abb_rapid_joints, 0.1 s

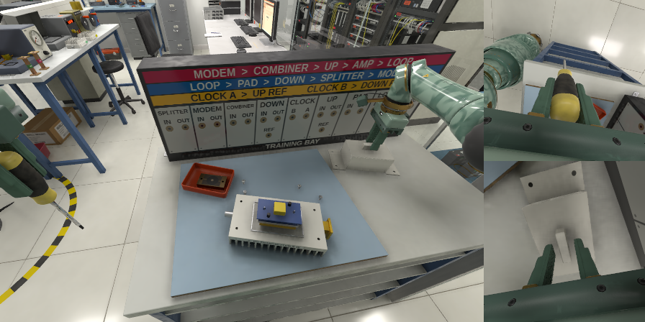R joints 93 40 -85 31 -127 106 61, 607 -498 88, -1 1 -100, 97 -26 -1, 30. L joints 159 57 -135 119 152 -102 173, 394 290 264, 0 0 -100, 100 4 0, 29. Torso joints 303. Base. Head -7 44. Camera 161 -10 492, 71 -9 -70, -12 -99 0
T_ROB_R: MoveAbsJ [93.4,40.4,-85.2,30.6,-126.5,106.3,61.4], vmax, fine, tool0;
T_ROB_R: g_MoveTo 29.9;
T_ROB_L: MoveAbsJ [158.8,56.6,-135.0,119.4,151.8,-102.2,172.6], vmax, fine, tool0;
T_ROB_L: g_MoveTo 28.7;
Set_torso [302.9];
Set_base [0.0,0.0,0.0];
Set_head [-7.1,44.1];

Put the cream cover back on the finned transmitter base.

T_ROB_R: MoveAbsJ [92.0,40.3,-84.6,30.4,-126.1,104.8,62.0], vmax, fine, tool0;
T_ROB_L: MoveAbsJ [158.8,56.6,-135.0,119.4,151.9,-102.2,172.6], vmax, fine, tool0;
T_ROB_L: g_MoveTo 0.0;
Set_base [0.0,-0.2,0.0];
